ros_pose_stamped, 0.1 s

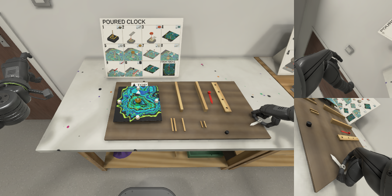R 400 -477 14, 0 0 -100, 84 54 0, 4, tips 15 27 90, 15 49 91, 5 37 53, -8 34 48, -18 34 44. L 506 405 216, 77 28 -57, -54 -19 -82, 45, tips 13 0 102, 13 -79 103, 5 -37 62, -8 -34 55, -18 -33 51. Base. Head 0 50. Camera 129 -1 497, 64 0 -77, 0 -100 0
right_pose: {position: {x: 0.4001, y: -0.4768, z: 0.0137}, orientation: {x: 0.480, y: 0.877, z: 0.000, w: 0.001}}
right_gripper: {position: 0.0038}
right_thumb: {thumb_x: 0.0149, thumb_y: 0.0266, thumb_z: 0.0898}
right_index: {index_x: 0.0152, index_y: 0.0489, index_z: 0.0915}
right_middle: {middle_x: 0.0054, middle_y: 0.0372, middle_z: 0.0534}
right_ring: {ring_x: -0.0083, ring_y: 0.0343, ring_z: 0.0484}
right_little: {little_x: -0.0178, little_y: 0.0337, little_z: 0.0439}
left_pose: {position: {x: 0.5062, y: 0.4046, z: 0.2158}, orientation: {x: -0.725, y: 0.510, z: -0.267, w: 0.378}}
left_gripper: {position: 0.0451}
left_thumb: {thumb_x: 0.0129, thumb_y: 0.0001, thumb_z: 0.1017}
left_index: {index_x: 0.0131, index_y: -0.0787, index_z: 0.1030}
left_middle: {middle_x: 0.0052, middle_y: -0.0366, middle_z: 0.0622}
left_ring: {ring_x: -0.0082, ring_y: -0.0339, ring_z: 0.0554}
left_little: {little_x: -0.0182, little_y: -0.0330, little_z: 0.0506}
base: {forward: 0.0000, left: 0.0000, turn_left: 0.000}
head: {pan: -0.001, tilt: 0.873}

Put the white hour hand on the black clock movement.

right_pose: {position: {x: 0.4000, y: -0.4771, z: 0.0383}, orientation: {x: 0.480, y: 0.877, z: 0.000, w: 0.001}}
right_gripper: {position: 0.0004}
right_thumb: {thumb_x: 0.0153, thumb_y: 0.0306, thumb_z: 0.0883}
right_index: {index_x: 0.0162, index_y: 0.0456, index_z: 0.0894}
right_middle: {middle_x: 0.0054, middle_y: 0.0376, middle_z: 0.0530}
right_ring: {ring_x: -0.0089, ring_y: 0.0349, ring_z: 0.0479}
right_little: {little_x: -0.0177, little_y: 0.0341, little_z: 0.0434}
left_pose: {position: {x: 0.5060, y: 0.4047, z: 0.2160}, orientation: {x: -0.725, y: 0.510, z: -0.267, w: 0.377}}
left_gripper: {position: 0.0448}
left_thumb: {thumb_x: 0.0135, thumb_y: -0.0007, thumb_z: 0.1018}
left_index: {index_x: 0.0132, index_y: -0.0787, index_z: 0.1029}
left_middle: {middle_x: 0.0052, middle_y: -0.0364, middle_z: 0.0628}
left_ring: {ring_x: -0.0083, ring_y: -0.0337, ring_z: 0.0557}
left_little: {little_x: -0.0180, little_y: -0.0327, little_z: 0.0503}
base: {forward: 0.0000, left: 0.0001, turn_left: 0.000}
head: {pan: 0.000, tilt: 0.872}
